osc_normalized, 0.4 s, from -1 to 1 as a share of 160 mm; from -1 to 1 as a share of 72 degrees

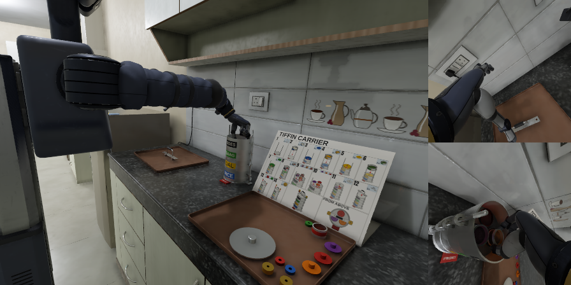R 691 -58 197, -15 -31 -94, 90 -43 0, 22, tips 15 21 124, 15 72 125, 6 44 63, -11 42 56, -22 42 51. L 590 356 318, 17 0 -98, -98 3 -17, 96, tips 15 37 106, 21 -130 107, 4 -131 108, -13 -131 105, -30 -124 84. Base. Camera -26 -742 426, 61 76 -23, 78 -62 4

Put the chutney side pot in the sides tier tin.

[-0.004, -0.001, 0.045, 0.000, 0.000, 0.000, 0.43, -0.002, -0.081, 0.006, -0.009, 0.078, 0.008, 0.000, 0.000, 0.000, 0.000, 0.000, 0.000, 0.000, 0.000, 0.000, 0.000, 0.000, 0.000, 0.000, 0.000, 0.000, -1.00, 0.000, 0.000, 0.000, 0.000, 0.000, 0.000, 0.000, 0.000, 0.000, 0.000, 0.000, 0.000, 0.000, 0.000, 0.000, 0.000, 0.000, 0.000]
